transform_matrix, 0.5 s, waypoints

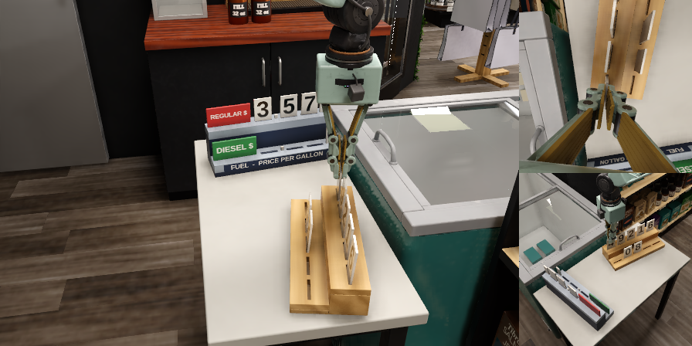R 947 211 136, 0 0 -100, -98 22 0, 2. Camera 646 -642 668, 12 84 -52, 99 -16 -2
matrix: -0.222 -0.975 0.001 0.947 -0.975 0.222 0.002 0.211 -0.003 -0.001 -1.000 0.136; gripper: 0.002

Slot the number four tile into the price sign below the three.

matrix: -0.213 -0.977 0.002 0.941 -0.977 0.213 0.002 0.227 -0.002 -0.002 -1.000 0.180; gripper: 0.000
